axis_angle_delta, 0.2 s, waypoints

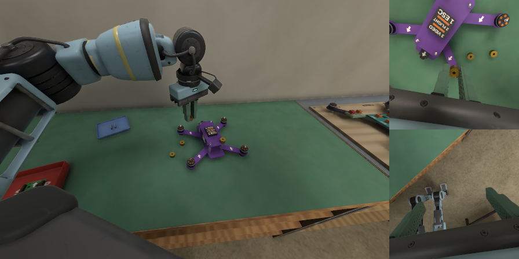R 366 -339 205, 0 0 -100, 0 -100 0, 110. L 549 157 111, 0 -1 -100, -86 52 0, 17. Base. Head 19 44. Camera 216 27 388, 68 24 -69, 33 -95 0

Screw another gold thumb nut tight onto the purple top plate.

right position: 0.0 0.0 0.0
left position: 3.1 -2.7 0.0; rotation: 0.00 0.00 1.00 38.2; gripper: 1.3
base: 0.0 0.0 0.0
